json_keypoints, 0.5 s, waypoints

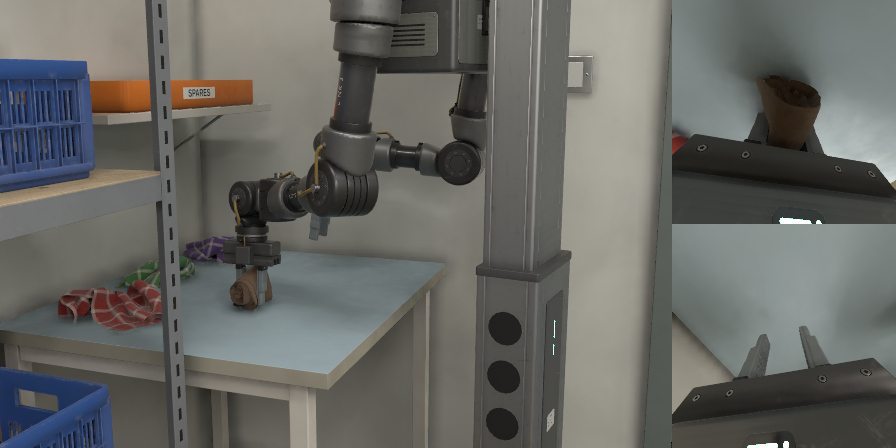R 424 -128 881, 17 3 -98, -16 99 0, 42. L 405 162 795, -2 9 -100, -98 -21 0, 31. Base. Camera -557 1397 1236, 51 -84 -18, -85 -52 -1
{"right": {"points": [403.3, -130.7, 999.6, 429.0, -158.4, 881.5, 419.2, -96.7, 881.4]}, "left": {"points": [407.1, 151.9, 914.1, 380.0, 156.8, 794.5, 430.0, 167.8, 794.6]}, "base": [0.0, 0.0, 0.000]}

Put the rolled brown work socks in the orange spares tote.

{"left": {"points": [399.7, 151.4, 972.6, 385.1, 156.8, 851.4, 430.6, 165.0, 855.2]}}
